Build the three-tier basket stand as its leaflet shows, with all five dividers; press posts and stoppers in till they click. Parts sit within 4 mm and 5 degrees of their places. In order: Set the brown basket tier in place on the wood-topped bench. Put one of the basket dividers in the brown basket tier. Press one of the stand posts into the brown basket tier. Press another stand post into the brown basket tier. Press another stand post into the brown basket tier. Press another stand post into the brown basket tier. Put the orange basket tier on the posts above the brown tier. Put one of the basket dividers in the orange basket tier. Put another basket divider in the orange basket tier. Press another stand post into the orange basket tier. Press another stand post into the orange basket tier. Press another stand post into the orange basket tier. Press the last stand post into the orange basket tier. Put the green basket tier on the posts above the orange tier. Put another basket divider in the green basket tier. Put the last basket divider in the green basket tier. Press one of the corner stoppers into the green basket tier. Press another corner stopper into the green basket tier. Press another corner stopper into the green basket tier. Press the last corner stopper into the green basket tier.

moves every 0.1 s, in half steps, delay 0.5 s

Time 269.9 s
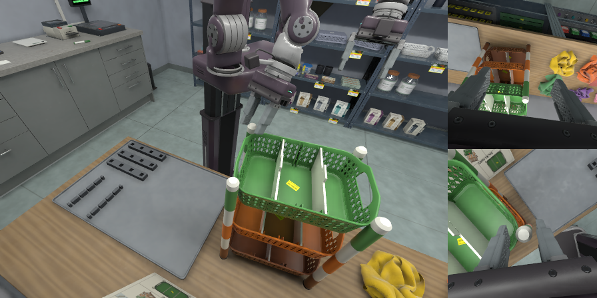C543 R516573351465590472438500578041e514465402 L595550388484594469589501455094e580464463

R387466480496502511500
R384480520520502509500
R398496544533502503500
R424514550536500498500
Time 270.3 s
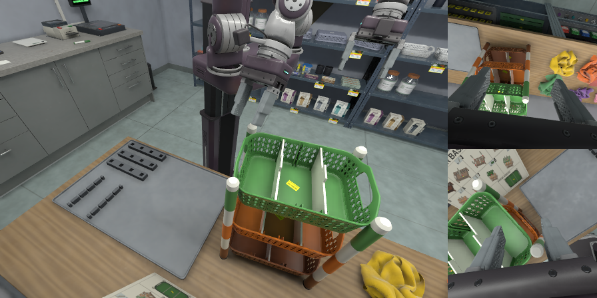C543 R508560341468584456438516577071e507461409 L595550388484593469589501455094e580464463

R451524541528500496500
R474528524517502498500
R493520512
R499508506502500501500
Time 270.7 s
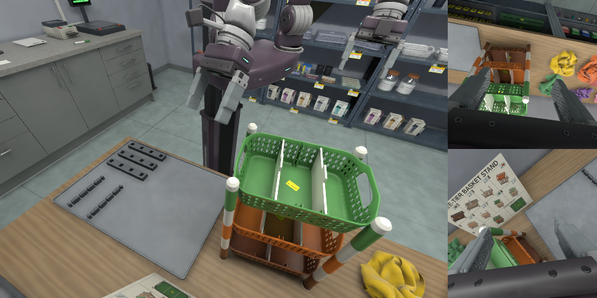C543 R485554337464581454437515576093e501458412 L595550388484594469589501455094e580463462

hold
hold
hold
hold
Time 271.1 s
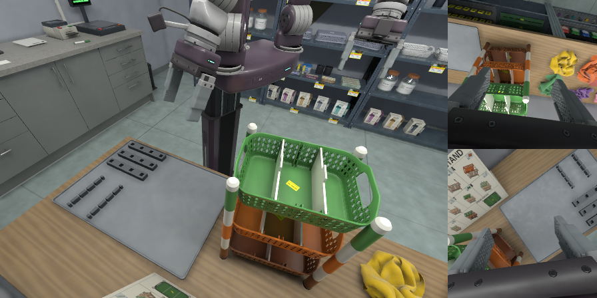C543 R473558345466590471437501578093e499457410 L594550388484593469589501455094e580463463

L499500502
hold
L498498503
hold
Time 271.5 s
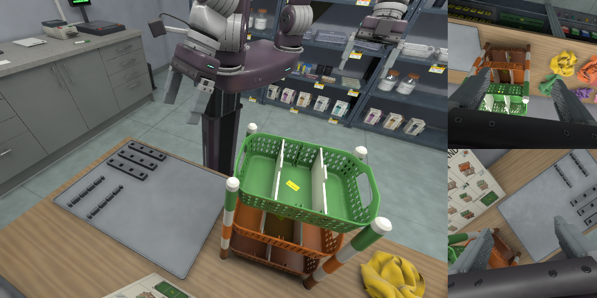C543 R473559345466590472437500578093e499457409 L595550388484594469589501455094e580463463

hold
L501500503
hold
hold
hold
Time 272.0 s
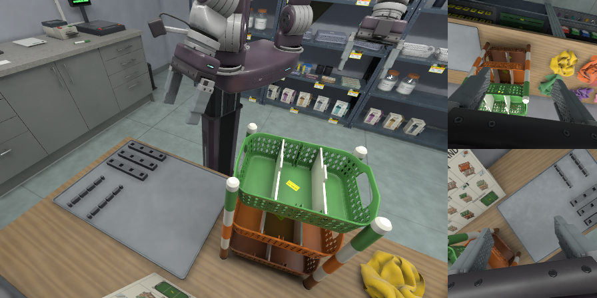C543 R473559345466590472437500578093e499457409 L594550388484594469589501455094e580463463

hold
hold
hold
hold
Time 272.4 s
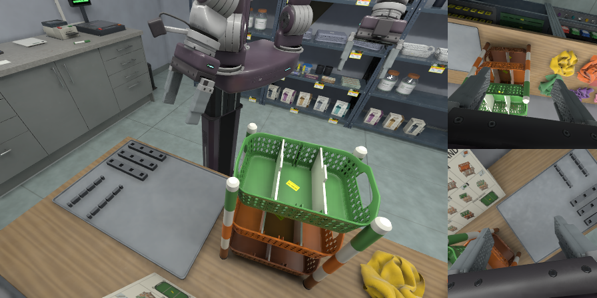C543 R473559345466590472437500578093e499457409 L594551388484594469589501455094e580463463

hold
hold
hold
hold
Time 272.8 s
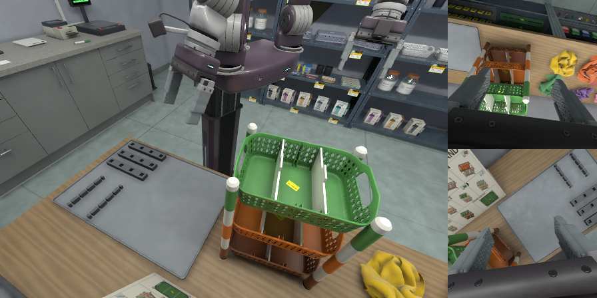C543 R473559345466590472437500578093e499457409 L594551388484594469589501455094e580463463

done
